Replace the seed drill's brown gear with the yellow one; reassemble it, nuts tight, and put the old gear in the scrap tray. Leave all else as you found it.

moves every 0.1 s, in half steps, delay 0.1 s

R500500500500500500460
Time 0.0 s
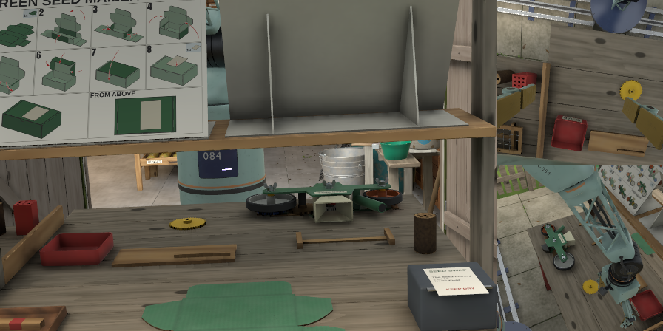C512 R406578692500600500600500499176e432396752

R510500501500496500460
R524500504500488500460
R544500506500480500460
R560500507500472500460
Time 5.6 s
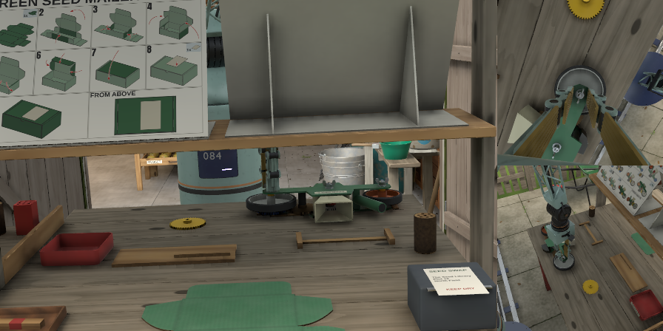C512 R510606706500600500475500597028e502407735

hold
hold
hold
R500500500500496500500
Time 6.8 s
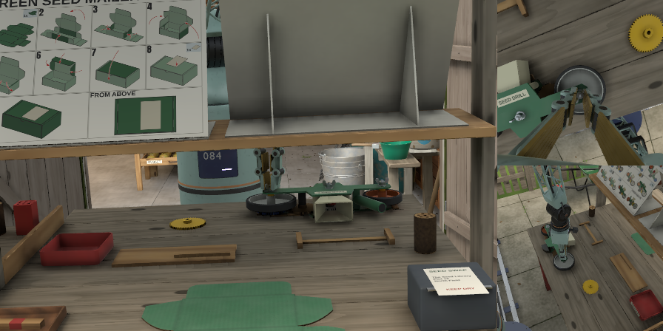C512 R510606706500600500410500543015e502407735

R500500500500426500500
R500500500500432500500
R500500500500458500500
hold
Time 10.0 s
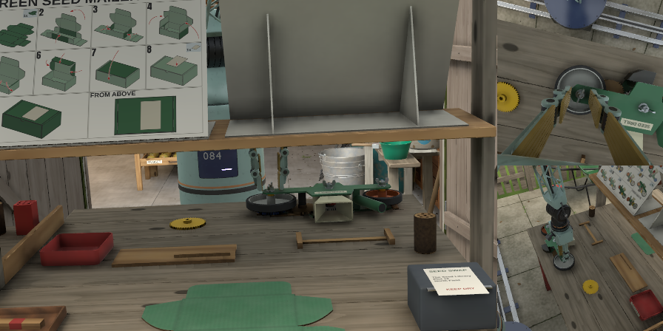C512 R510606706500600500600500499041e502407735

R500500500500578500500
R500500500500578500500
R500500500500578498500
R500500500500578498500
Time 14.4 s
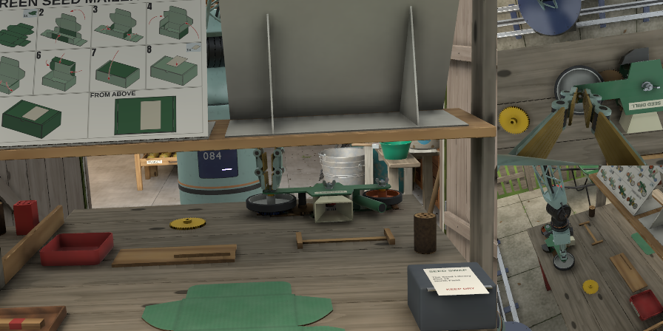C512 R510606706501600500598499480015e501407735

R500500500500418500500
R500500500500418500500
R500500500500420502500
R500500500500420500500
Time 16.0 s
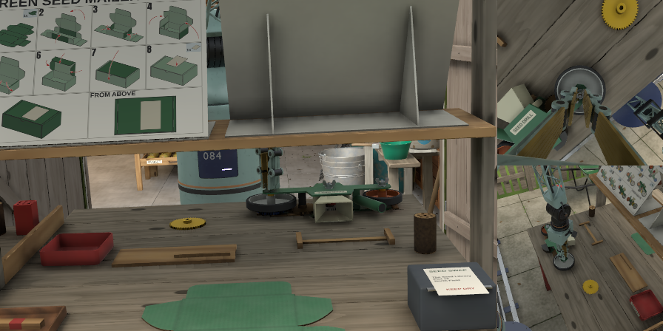C512 R510606706499600500434499575015e502407735

R500500500500420500500
R500500500500418500500
R500500500500418498500
R500500500500420500500
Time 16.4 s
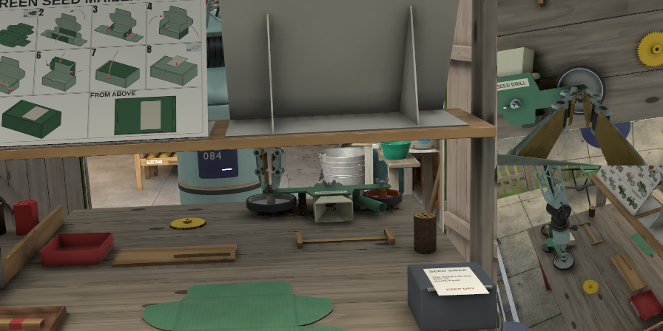C512 R510606706501600500403501522015e502407735

R500500500500444502500
hold
R500500500500496500500
hold
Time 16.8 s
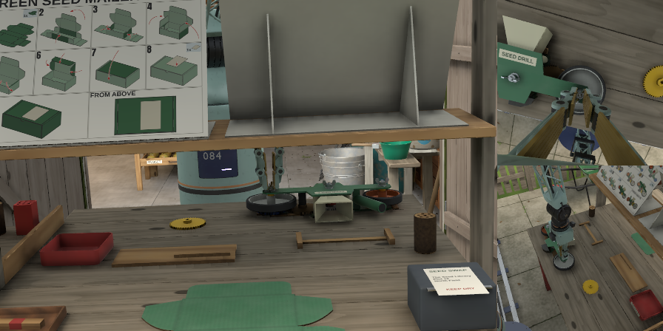C512 R510606706500600500401500490015e501407735

hold
R500500500500508498526
R500500500500514500500
R500500500500526500500
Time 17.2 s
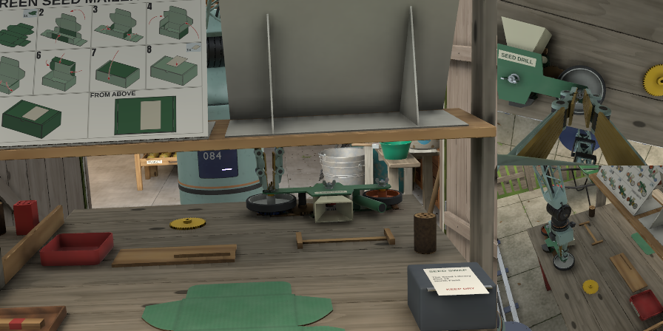C512 R510606706500600500400500493015e501407735

R500500500500538500500
R500500500500556500500
R500500500500572500500
R500500500500578500500
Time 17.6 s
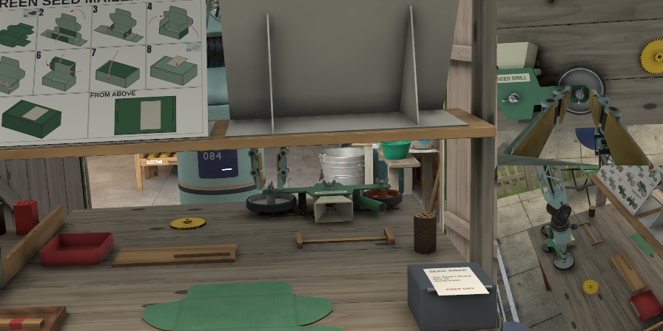C512 R510606706500600500406500535041e502407735

R500500500500578500500
R500500500500578500500
R500500500500578500500
R500500500500576500500
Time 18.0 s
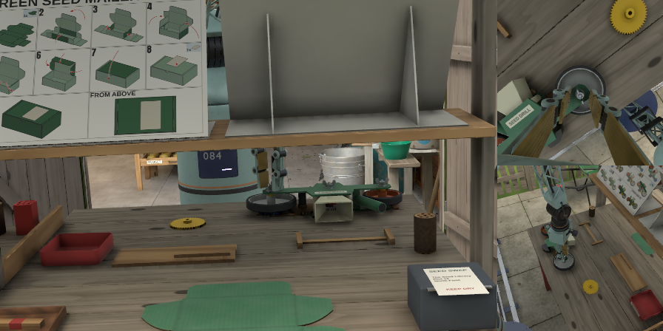C512 R510606706500600500443500582041e502407735

R500500500500578500500
R500500500500578500500
R500500500500578500500
R500500500500578500500
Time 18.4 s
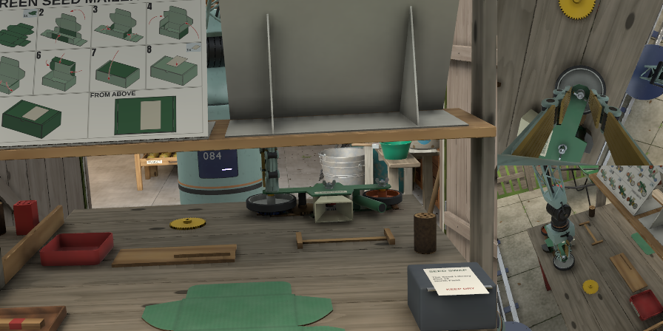C512 R510606706500600500500500600041e502407735

R500500500500576500500
R500500500500576500500
R500500500500578500500
R500500500500578500500
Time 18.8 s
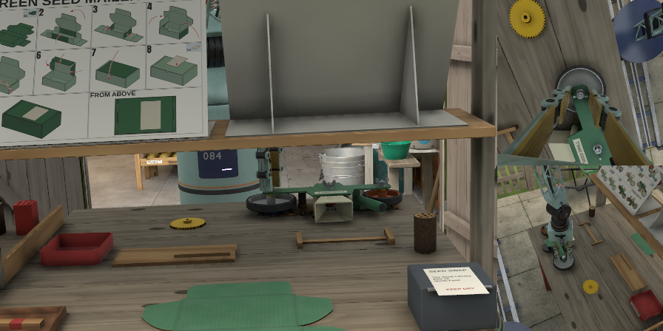C512 R510606706500600500550500587041e502407735

R500500500500578500500
R500500500500578500500
R500500500500578500500
R500500500500578500500
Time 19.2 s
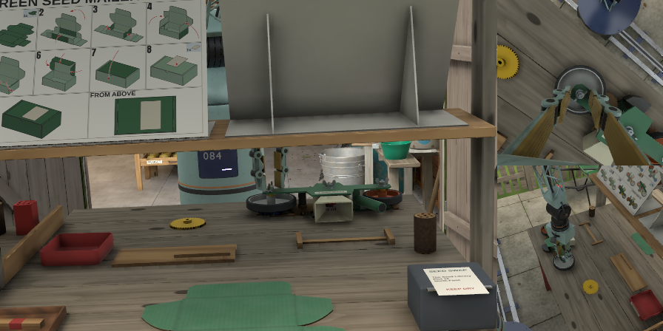C512 R510606706500600500591500542041e502407735

R500500500500578500500
R500500500500576498500
R500500500500578498500
R500500500500578500500
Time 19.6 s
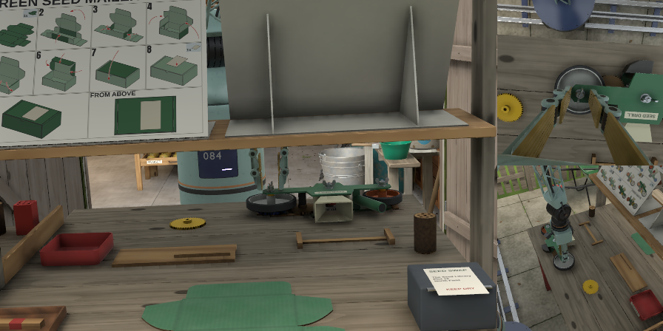C512 R510606706500600500599500484041e502407735

R500500500500576500500
R500500500500576500500
R500500502500578500500
R500500502500578500500
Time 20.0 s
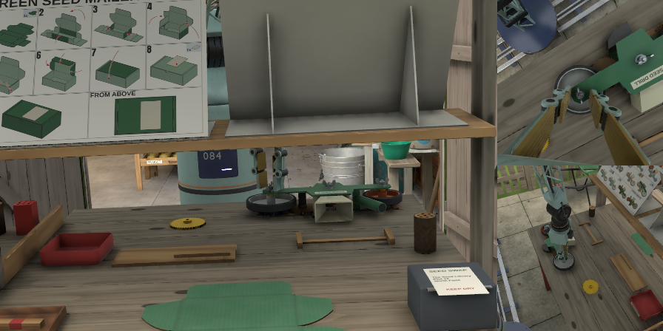C512 R510606706500600500566500425041e502407735

R500500500500578500500
R500500498500578500500
R500500500500578500500
R500500500500578500500
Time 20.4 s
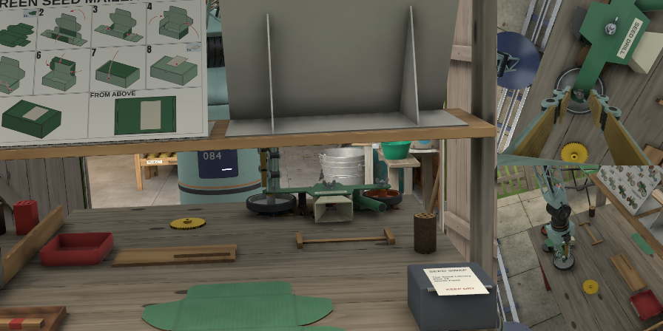C512 R510606706500600500519500402041e502407735

R500500500500578500500
R500500500500576500500
R500500500500576500500
R500500500500578500500
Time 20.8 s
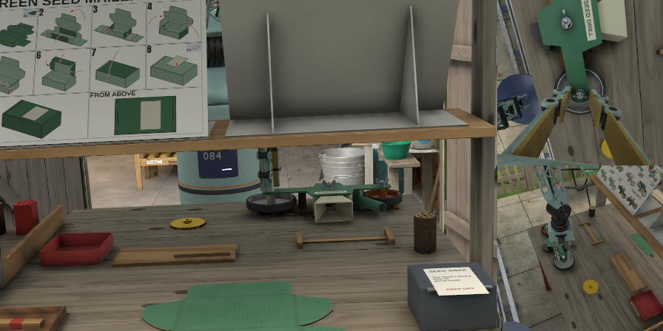C512 R510606706500600500460500408041e502407735

R500500500500578500500
R500500500500578500500
R500500500500568500500
R500500500500536500500
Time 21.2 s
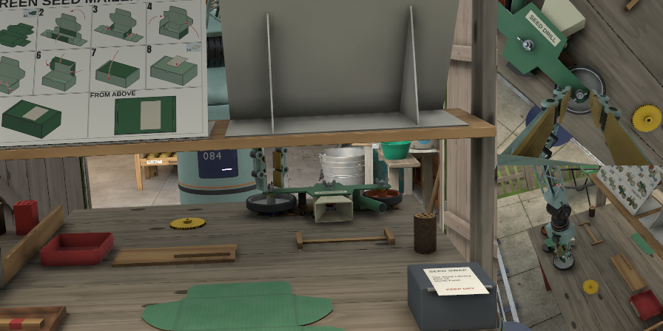C512 R510606706500600500415500447041e502407735

hold
R500500500500500500500
hold
hold
R500500500500500500460
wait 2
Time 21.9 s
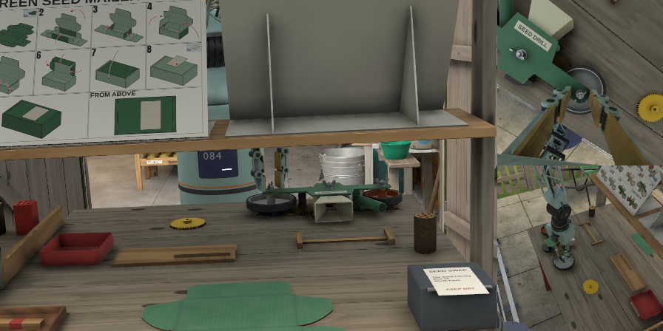C512 R510606706500600500411500455040e502407735

hold
hold
hold
R500500500500490500500
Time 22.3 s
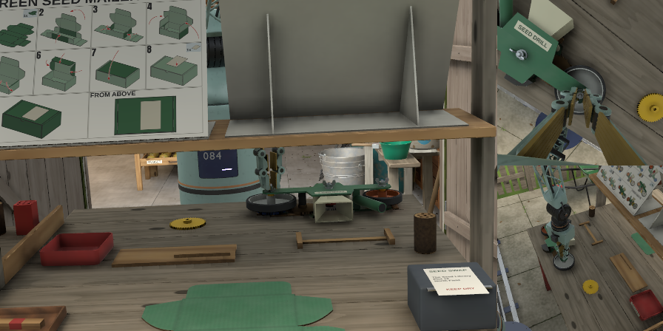C512 R510606706500600500411500455015e502407735

R500500500500460500500
R500500500500434500500
R500500500500422500500
R500500500500420500500
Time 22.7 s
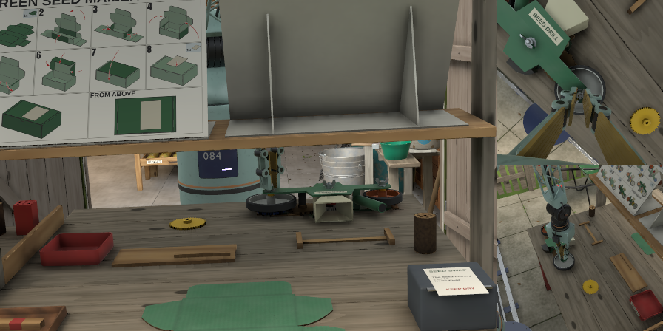C512 R510606706500600500427500432015e502407735

R500500500500420500500
R500500500500420500500
R500500500500420500500
R500500500500418500500
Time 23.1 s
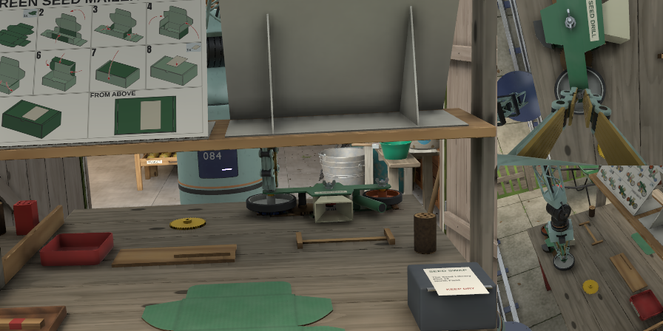C512 R510606706500600500480500402015e502407735

R500500500500418500500
R500500500500420500500
R500500500500420500500
R500500500500420500500
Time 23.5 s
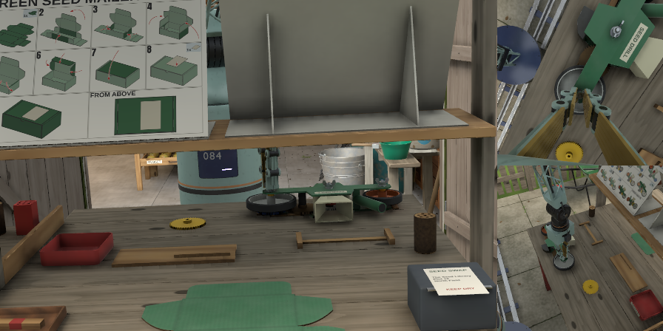C512 R510606706500600500541500409015e502407735

R500500500500420500500
R500500500500420500500
R500500500500420500500
R500500500500420500500
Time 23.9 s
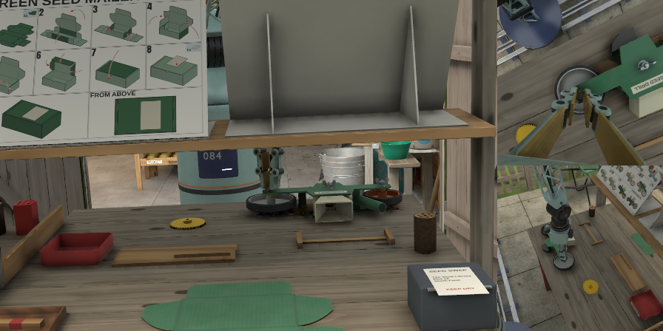C512 R510606706500600500586500450015e501407735

R500500500500420500500
R500500500500420500500
R500500500498418502500
R500500500500418500500
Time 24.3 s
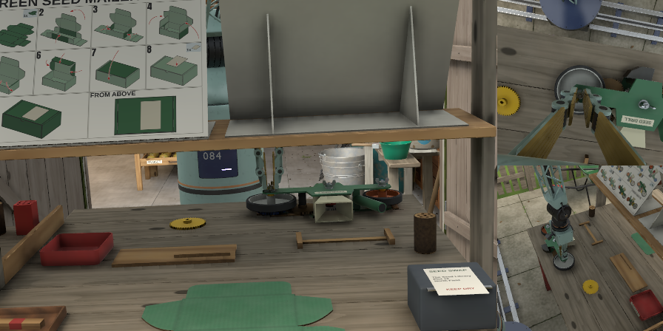C512 R510606706500600500600500509015e501407735

R500500500500420500500
R500500500500420502500
R500500500500420500500
R500500500500420498500
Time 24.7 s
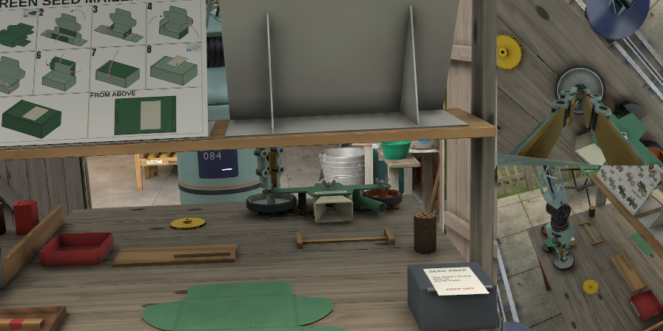C512 R510606706499600500575501566015e502407735

R500500500500418500500
R500500500500420502500
R500500500500420500500
R500500500498418498500
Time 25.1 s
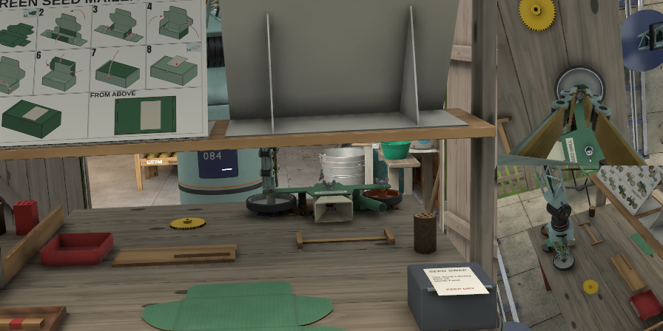C512 R510606706499600501523500597015e502407735

R500500500500418500500
R500500500500420502500
R500500500498420502500
R500500500500418498500
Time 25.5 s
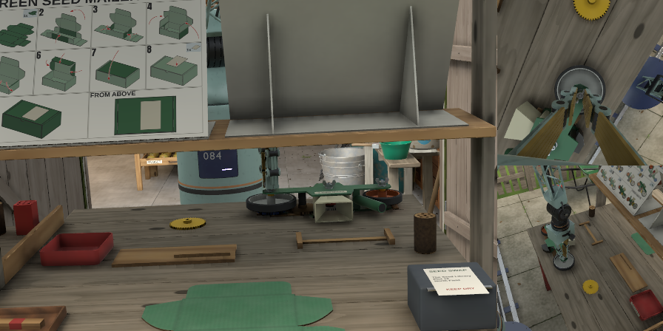C512 R510606706500600500461500592015e502407735

R500500500500418500500
R500500500500416500500
R500500500498418500500
R500500500500420500500
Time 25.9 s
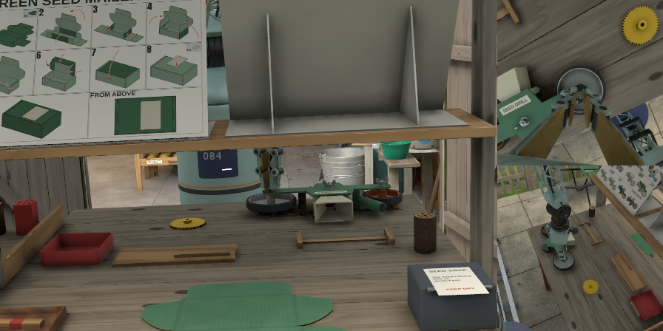C512 R510606706500600500415500552015e502407735

R500500500500420500500
R500500500500426500500
R500500500500456500500
hold
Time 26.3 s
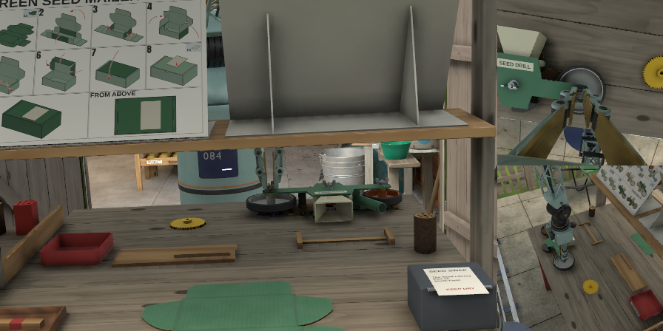C512 R510606706501600500400501495015e501407735

hold
R500500500500500498526
R500500500500506500500
R500500500500514500500
